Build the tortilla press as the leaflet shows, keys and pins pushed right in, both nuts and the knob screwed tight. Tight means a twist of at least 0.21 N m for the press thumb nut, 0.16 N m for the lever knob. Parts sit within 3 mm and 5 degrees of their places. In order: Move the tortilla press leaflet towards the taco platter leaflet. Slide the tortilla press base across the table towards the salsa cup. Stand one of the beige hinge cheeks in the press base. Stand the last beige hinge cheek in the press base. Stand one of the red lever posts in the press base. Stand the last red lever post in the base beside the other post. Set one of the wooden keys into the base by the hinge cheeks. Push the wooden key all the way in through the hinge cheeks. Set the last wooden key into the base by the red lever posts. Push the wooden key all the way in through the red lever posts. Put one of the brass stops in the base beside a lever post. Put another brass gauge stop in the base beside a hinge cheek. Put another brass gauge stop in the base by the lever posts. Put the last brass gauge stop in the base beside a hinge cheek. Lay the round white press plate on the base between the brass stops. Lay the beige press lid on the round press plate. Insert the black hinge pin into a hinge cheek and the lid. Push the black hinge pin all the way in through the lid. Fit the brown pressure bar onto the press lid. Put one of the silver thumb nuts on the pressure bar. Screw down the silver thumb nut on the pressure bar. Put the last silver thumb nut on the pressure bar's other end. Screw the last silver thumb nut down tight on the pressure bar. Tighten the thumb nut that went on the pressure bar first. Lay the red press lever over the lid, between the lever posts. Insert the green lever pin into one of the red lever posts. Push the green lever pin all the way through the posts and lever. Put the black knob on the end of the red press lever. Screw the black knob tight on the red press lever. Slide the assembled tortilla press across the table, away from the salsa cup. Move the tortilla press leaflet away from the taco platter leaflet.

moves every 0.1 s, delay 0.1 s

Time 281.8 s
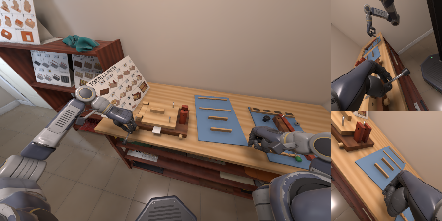C546 R594612307500600499489501599000t521544580i517548624m506544575r490540566l478538559e602620234 L457618327517599498403517516003t515462624i524444626m507444626r490457556l478458551e393595270

L495508498
L498502498500501501500
hold
hold
hold
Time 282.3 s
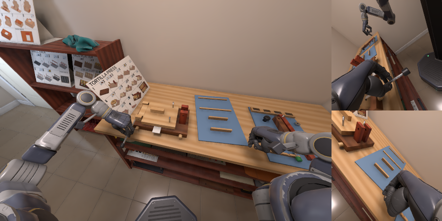C546 R594612307500600499489501599000t521544580i517548624m506544575r490540566l478538559e602620234 L454623326515599497403516519003t515462624i524444626m507444626r490457556l478458551e393596268

hold
L501499500
hold
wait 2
L503508501499501500500
L505515504497502500500
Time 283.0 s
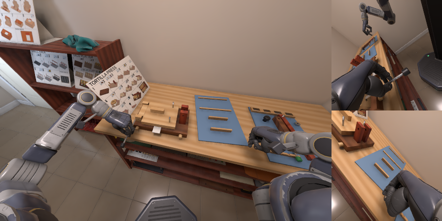C546 R594612307500600499489501599000t521544580i517548624m506544575r490540566l478538559e602620234 L454625327515599497403516519003t515462624i524444626m507444626r490457556l478458551e394597269

L505512508497502500500
L504505511
L503501510
L502499509
L502499509
